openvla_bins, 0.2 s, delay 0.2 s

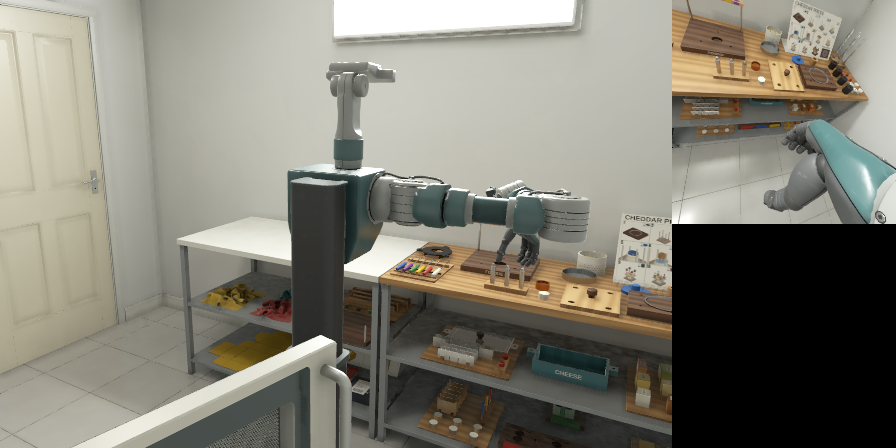R 521 103 1527, -26 91 33, 88 9 46, 71, tips 15 4 124, 21 90 125, 4 90 125, -12 91 122, -28 92 108. Base. Camera 1523, 1 -97 -23

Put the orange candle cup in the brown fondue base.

139 155 133 118 143 114 190 128 128 128 128 128 128 128 128 128 128 128 128 128 128 128 128 128 128
